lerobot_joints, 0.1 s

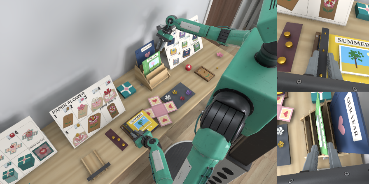R joints 38 40 -33 71 -102 82 -70, 656 -343 1047, 6 50 -87, 98 -18 -4, 21. L joints -6 39 -49 96 131 30 90, 452 229 855, 83 -17 -54, -19 -98 2, 19. Torso joints 911. Base. Camera 112 671 2068, 34 -48 -81, -80 -60 1
{"right_j1.pos": 37.6, "right_j2.pos": 40.2, "right_j3.pos": -33.2, "right_j4.pos": 71.2, "right_j5.pos": -101.6, "right_j6.pos": 82.2, "right_j7.pos": -69.7, "right_grip.pos": 19, "left_j1.pos": -5.8, "left_j2.pos": 39.4, "left_j3.pos": -48.6, "left_j4.pos": 96.2, "left_j5.pos": 131.1, "left_j6.pos": 30.4, "left_j7.pos": 90.1, "left_grip.pos": 17, "t1.pos": 910.9, "forward.pos": 0.0, "left.pos": 0.0, "turn_left.pos": 0.0}

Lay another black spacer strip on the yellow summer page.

{"right_j1.pos": 37.6, "right_j2.pos": 40.2, "right_j3.pos": -33.2, "right_j4.pos": 71.2, "right_j5.pos": -101.6, "right_j6.pos": 82.2, "right_j7.pos": -69.7, "right_grip.pos": 19, "left_j1.pos": -5.8, "left_j2.pos": 39.2, "left_j3.pos": -48.6, "left_j4.pos": 95.9, "left_j5.pos": 130.8, "left_j6.pos": 30.2, "left_j7.pos": 90.3, "left_grip.pos": 0, "t1.pos": 910.9, "forward.pos": -0.1, "left.pos": -0.1, "turn_left.pos": 0.0}
